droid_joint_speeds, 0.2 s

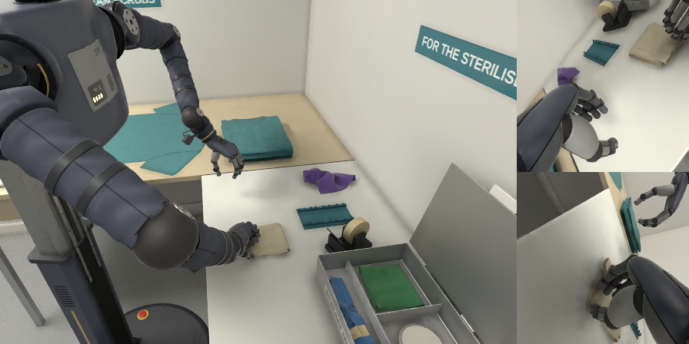R joints 59 19 -126 78 -100 -10 124, 416 33 868, 44 27 -86, -32 94 14, 22, tips 15 29 124, 21 65 125, 4 65 126, -13 66 122, -28 68 109. L joints 15 76 -78 123 -14 -41 90, 317 300 952, 1 0 -100, -99 15 -1, 41, tips 16 -19 124, 21 -75 125, 3 -75 125, -13 -76 121, -27 -78 109. Torso joints 936. Base. Camera 496 -663 1611, -6 83 -56, 100 6 -1

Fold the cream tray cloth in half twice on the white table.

[0.00, 0.03, -0.02, 0.02, -0.01, -0.03, 0.00, 0.77, 0.000, 0.000, 0.000, 0.000, 0.000, 0.000, 0.000, 0.000, 0.000, 0.000, 0.000, 0.000, 0.000, 0.000, 0.000, 0.00, 0.00, 0.00, 0.00, 0.00, 0.00, 0.00, 0.57, 0.000, 0.000, 0.000, 0.000, 0.000, 0.000, 0.000, 0.000, 0.000, 0.000, 0.000, 0.000, 0.000, 0.000, 0.000, 0.000, 0.000, 0.000, 0.00]
